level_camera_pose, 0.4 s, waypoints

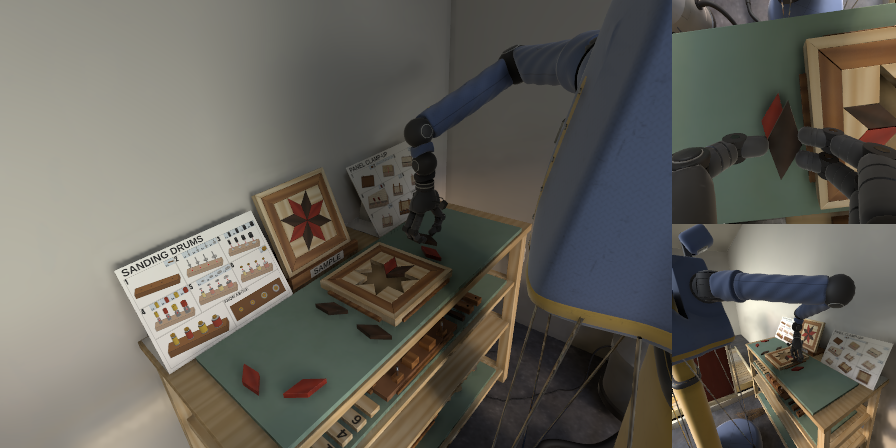R 237 682 1167, 1 100 -2, -82 0 -57, 32, tips 0 -29 159, 15 25 160, -15 25 161. Camera 773, -5 46 89, 99 10 0
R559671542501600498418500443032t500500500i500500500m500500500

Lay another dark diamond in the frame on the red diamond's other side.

R527672526503600492410499456017t500507497i500494498m500494498
